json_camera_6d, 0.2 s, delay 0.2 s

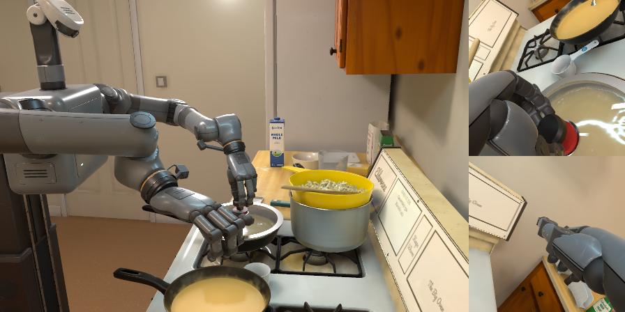R -30 164 672, 33 94 -1, 67 -25 -70, 0, tips 66 95 79, 27 81 104, 6 85 110, -16 79 105. L 17 127 1192, 4 96 29, -42 -24 87, 32, tips 17 -23 123, 26 -72 125, 6 -70 124, -13 -40 61. Base. Camera 1507, -3 -96 -28
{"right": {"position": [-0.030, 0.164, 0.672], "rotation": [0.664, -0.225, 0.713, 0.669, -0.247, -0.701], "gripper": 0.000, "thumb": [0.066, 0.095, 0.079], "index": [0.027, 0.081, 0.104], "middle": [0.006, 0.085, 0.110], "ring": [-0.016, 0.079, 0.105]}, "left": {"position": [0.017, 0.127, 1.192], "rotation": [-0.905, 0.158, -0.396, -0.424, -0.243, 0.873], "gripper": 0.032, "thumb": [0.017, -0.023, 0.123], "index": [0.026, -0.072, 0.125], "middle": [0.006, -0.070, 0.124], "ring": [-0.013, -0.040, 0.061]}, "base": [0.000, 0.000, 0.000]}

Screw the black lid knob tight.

{"right": {"position": [-0.029, 0.164, 0.672], "rotation": [0.664, -0.225, 0.713, 0.669, -0.247, -0.701], "gripper": 0.000, "thumb": [0.066, 0.095, 0.079], "index": [0.027, 0.081, 0.104], "middle": [0.006, 0.085, 0.110], "ring": [-0.016, 0.079, 0.105]}, "left": {"position": [0.016, 0.128, 1.190], "rotation": [-0.929, -0.073, 0.362, 0.368, -0.271, 0.890], "gripper": 0.017, "thumb": [0.018, -0.037, 0.120], "index": [0.025, -0.063, 0.123], "middle": [0.006, -0.063, 0.122], "ring": [-0.013, -0.041, 0.057]}, "base": [0.000, 0.000, 0.000]}
